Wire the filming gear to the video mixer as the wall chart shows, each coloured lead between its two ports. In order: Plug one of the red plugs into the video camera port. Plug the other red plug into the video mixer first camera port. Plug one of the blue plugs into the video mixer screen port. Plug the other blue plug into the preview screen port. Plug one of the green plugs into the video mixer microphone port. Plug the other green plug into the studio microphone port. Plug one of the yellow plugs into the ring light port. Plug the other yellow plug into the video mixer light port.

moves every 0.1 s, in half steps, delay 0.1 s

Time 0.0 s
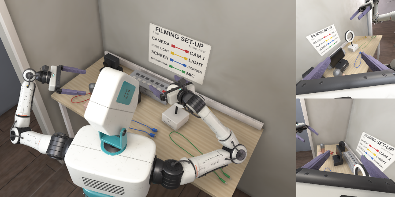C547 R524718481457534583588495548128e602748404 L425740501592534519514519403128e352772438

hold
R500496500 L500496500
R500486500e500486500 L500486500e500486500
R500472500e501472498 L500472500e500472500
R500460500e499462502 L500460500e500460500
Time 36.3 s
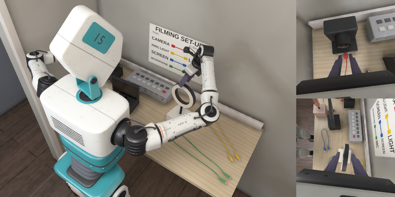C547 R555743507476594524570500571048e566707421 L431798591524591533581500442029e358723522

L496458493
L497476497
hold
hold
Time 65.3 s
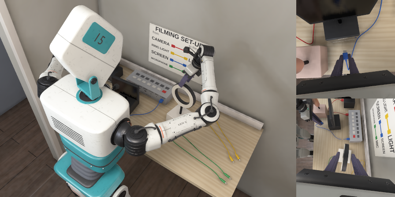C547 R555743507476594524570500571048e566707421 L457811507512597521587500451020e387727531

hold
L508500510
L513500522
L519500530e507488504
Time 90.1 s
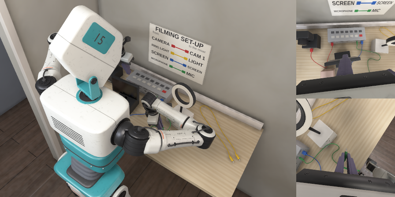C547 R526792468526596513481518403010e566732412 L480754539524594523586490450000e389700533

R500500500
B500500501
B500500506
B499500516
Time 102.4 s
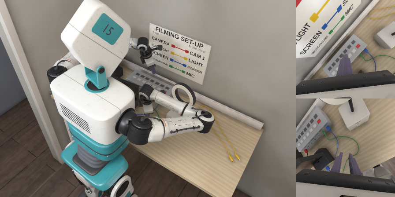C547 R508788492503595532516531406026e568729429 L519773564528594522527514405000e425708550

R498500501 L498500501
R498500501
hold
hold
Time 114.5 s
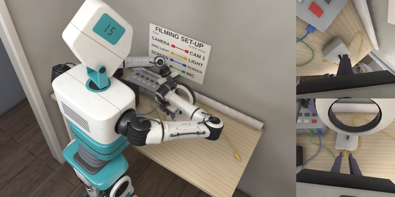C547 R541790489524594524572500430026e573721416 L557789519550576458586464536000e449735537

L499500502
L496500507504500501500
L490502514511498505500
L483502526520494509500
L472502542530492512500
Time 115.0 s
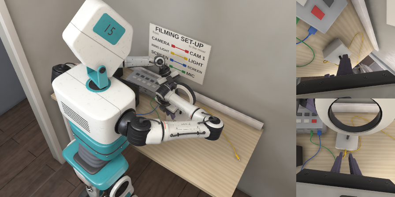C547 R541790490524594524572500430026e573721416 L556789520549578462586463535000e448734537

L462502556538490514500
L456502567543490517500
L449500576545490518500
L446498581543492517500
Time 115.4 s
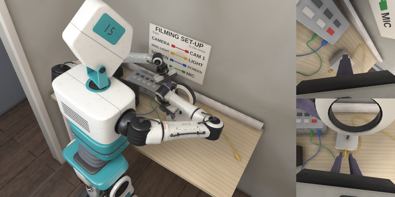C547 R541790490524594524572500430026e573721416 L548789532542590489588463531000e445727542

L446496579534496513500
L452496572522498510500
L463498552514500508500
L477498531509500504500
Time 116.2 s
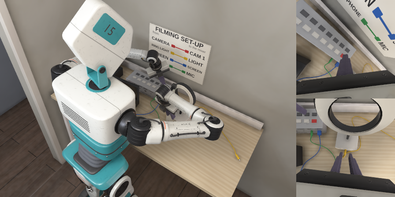C547 R541790490524594524572500430026e573721416 L533788554531593518591465524000e438720547

B500500501
B501500511
B502500528
L497500503 B504500544
R497500503 B505500554
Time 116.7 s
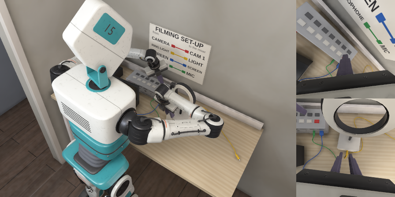C547 R539790494523594526574500433026e574721421 L529788558530593520590466528000e433720547

B505500555
B504500547
L501500498 B502500532
R502498499 B501500513
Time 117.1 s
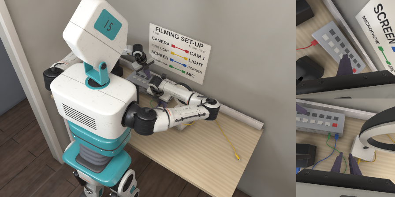C547 R528790510518594529584500446026e575721444 L508788572527593524584465542000e415720546

R503498497 L503500497
R502500499
hold
hold
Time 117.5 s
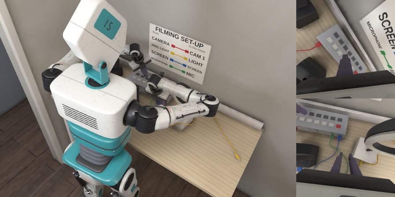C547 R527790512518594529585500448026e575721447 L505788573526593524583466544000e413720545

R513500489501508502500 L490488506
R531498477501518504500 L476476512
R552496460502528507500 L459458520501500502500
R567498443506538508500 L445442529503500505500
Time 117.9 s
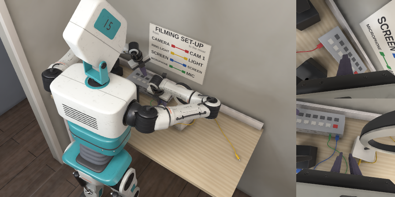C547 R530790509518594528582502442026e576721443 L502786574526593525583465544000e411719546

R572496432508544508500 L438434531503500505500
R572496430506544508500 L436434533503498505500
R574496431504546507500 L433434534503498505500
R575496429505546505500 L435434535503500505500
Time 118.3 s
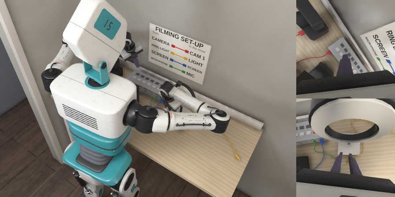C547 R546789495521594527559510420026e582720421 L489772581523593527584467543000e400712548

R577496433505548505500 L438434533503500505500
R582496439503550505500 L440440532503498505500
R586498446501550504500 L455454523
R589498453499550504500 L471472515
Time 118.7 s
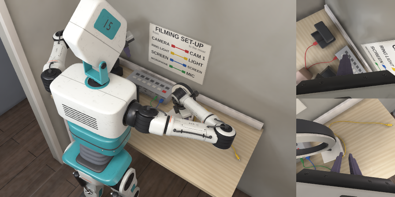C547 R563788480526594522525516405026e581715400 L475757588520593530585468543000e390705547

R594500458497550503500 L487488509499500502500
R595502463497552503500 L497496503
R594506465497552503500
R594508465495552503500
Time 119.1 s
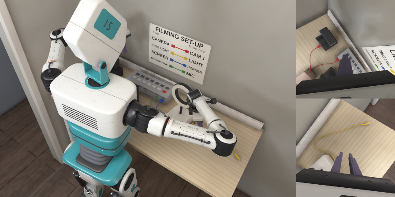C547 R584788471529595510486515402026e579712391 L471753591519594530585469543000e388704547

R593514462495554505500
R589520459497554505500
R584528454499552504500
R579534450499552504500e505500512
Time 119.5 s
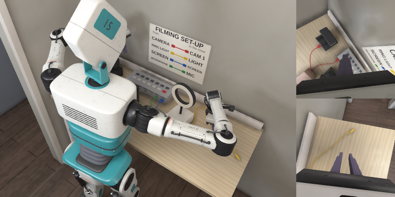C547 R605791462525597496446510416026e579713392 L471753591519594530585469543000e388704547

R575538449497552505500
R572542453496550507500
R567550451494546507500
R563550457493542504500
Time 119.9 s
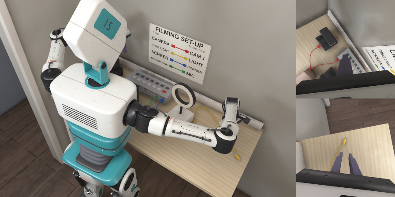C547 R622800451516598485417505444026e580714396 L471753591519594530585469543000e388704547

R546540467493532502500
R528526480496520501500
R513512491498510499500
R505502497
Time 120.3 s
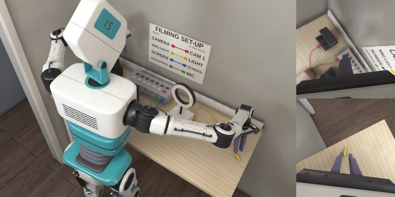C547 R632809444507597477406499467026e581719405 L471754591519594530585469543000e388704547

hold
hold
R500510500
R501522498
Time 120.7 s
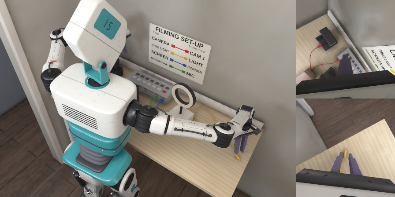C547 R633809443508597477405500468026e581719405 L471753591519594530585469543000e388704547

R502530499
R502532499
R501530498
R501526498
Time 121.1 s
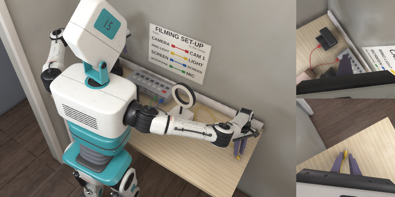C547 R633815443508597477405500468026e581721407 L471753591519594530585469543000e388704547

R502518501
R502512501
hold
hold
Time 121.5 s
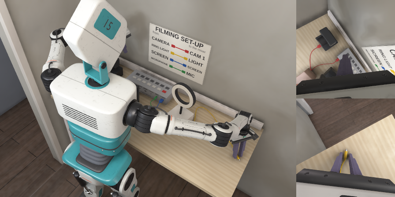C547 R633820443508597477405500468026e581723409 L471753591519594530585469543000e388704547

R500500500500500500474
hold
hold
hold
hold
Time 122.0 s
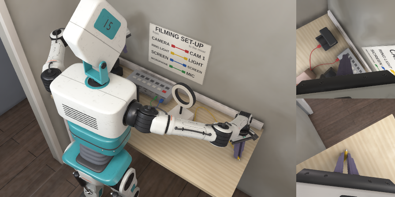C547 R633820443508597477405500468011e581723409 L471753591519594530585469543000e388704547

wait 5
R501498498
hold
hold
hold
R493484502501496498500
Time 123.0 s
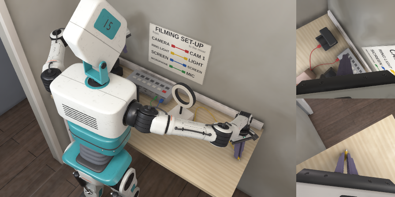C547 R633819442508597477405500468011e581723408 L471753591519594530585469543000e388704547

R486466507501490498500
R472448511501482498500
R459434516501474498500
R447432521500472500500
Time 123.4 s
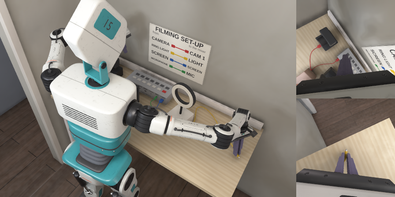C547 R630813444511597478408502460011e581719403 L471753591519594530585469543000e388704547

R438438525500472500500
R431446527498470499500
R426452528498470501500
R422460529499472502500
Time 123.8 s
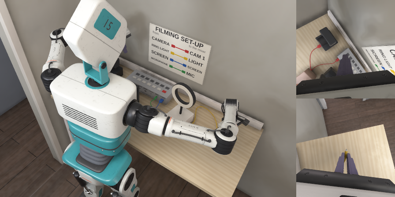C547 R614797450518597482422503438011e579713393 L471753591519594530585469543000e388704547

R420466531502472501500
R417474532503470503500
R415480533505470503500
R412484535505472503500
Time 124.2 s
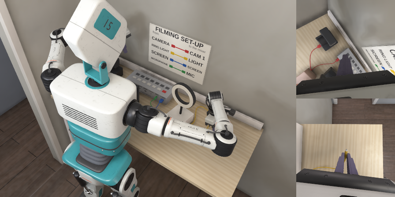C547 R599790456522597488436505424011e579712391 L471753591519594530585469543000e388704547

R412488537506472502500
R413490539508470502500
R415492542510470503500e507500520
R414494544510472503500e508502531
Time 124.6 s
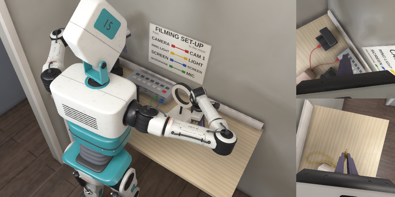C547 R579787464523597498455509411011e579713393 L471754591519594530585469543000e388704547

R416496546508472502500e512504542
R419498549508470502500e509512554
R422496554508470502500e507516560
R423496556508472502500e504518571
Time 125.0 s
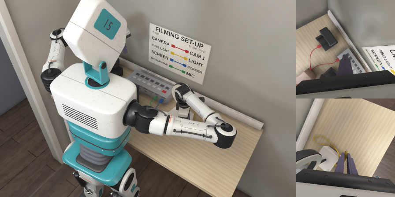C547 R561786475522597509476514404011e581714403 L471754591519594530585469543000e388704547

R426496561508472500500e502514577
R430496569506472500500
R435496574504472499500
R441498575504472499500
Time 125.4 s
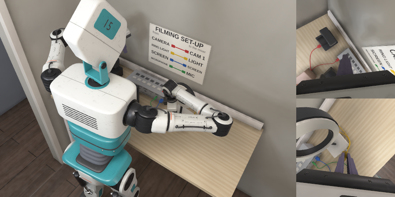C547 R544785489519597518497519402011e582718421 L471753591519594530585469543000e388704547

R446498579507474498500
R451500582505476497500
R455500583503478497500e470502581
R459500586503478495500e468498576
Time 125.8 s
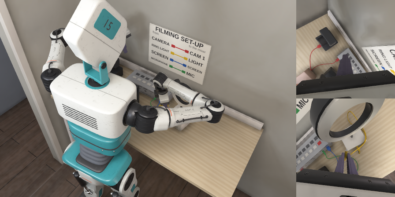C547 R532785506516596524517521404011e577721440 L471753590519594530585469543000e388704547

R461500587503478495500e465502569
R463500587503480495500e459498570
R463500587502480494500
R461498585502478492500
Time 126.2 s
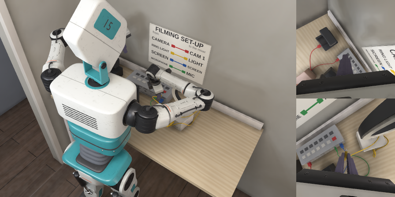C547 R523785526516595528533521408011e569720458 L471754590519594530585469543000e388704547

R459496584502476492500
R454496581498474491500
R449498578496474491500
R445508568496472491500
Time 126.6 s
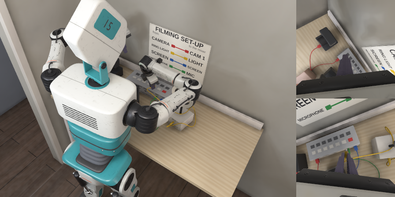C547 R513784544516594529551517416011e556719473 L471753590519594530585469543000e388704547

R442522555494470490500
R444540539492470492500
R450556526491474494500
R457562516490478497500
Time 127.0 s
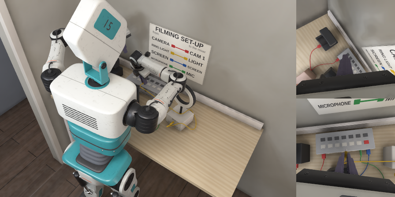C547 R501789557517595527569508428011e540720484 L471753591519594530585469543000e388704547

R464564509492480500500
R470564504492484500500
R475560502494488500500
R481546501496490501500
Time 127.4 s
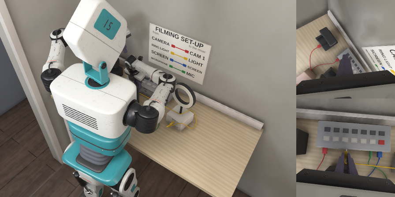C547 R493804559515596522579501439011e529726487 L471753591519594530585469543000e388704547

R487530501498494501500
R494514500
R498504499500500500500
hold
